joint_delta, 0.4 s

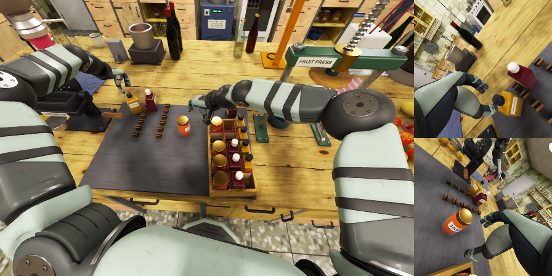R joints 111 1 61 79 21 -7 -60, 543 154 151, 8 15 -99, 47 87 17, 62, tips 13 2 105, 20 77 105, 5 77 105, -9 34 55. L joints 129 48 20 62 27 -23 -54, 611 513 171, 0 0 -100, -99 -15 0, 35, tips 12 -15 105, 20 -63 106, 6 -63 106, -8 -34 55. Torso joints 720. Base. Head 13 56. Camera 125 19 621, 55 12 -83, 22 -98 0

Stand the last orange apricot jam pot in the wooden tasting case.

R465396503372482437469499t500500500i500500500m500499500r500500500 L502499500502501501500501t500500500i500500500m500500500r500500500 B500500500
